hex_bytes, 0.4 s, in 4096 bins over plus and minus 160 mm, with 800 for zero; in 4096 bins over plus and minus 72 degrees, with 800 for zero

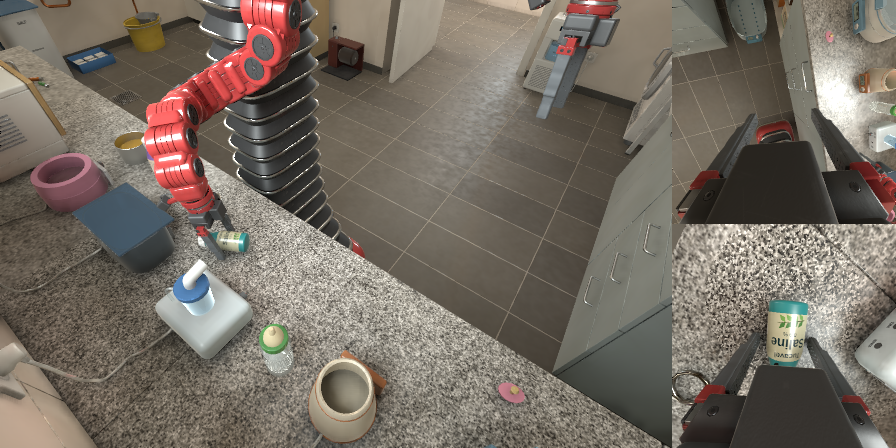R -259 687 528, 18 98 -1, -10 1 -99, 71. L 388 308 550, 0 97 -23, -70 -17 -70, 80. Camera 703, 2 76 65, 100 -3 0

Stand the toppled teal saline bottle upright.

7FA7F87F7805800800DCD80080180080080080000D
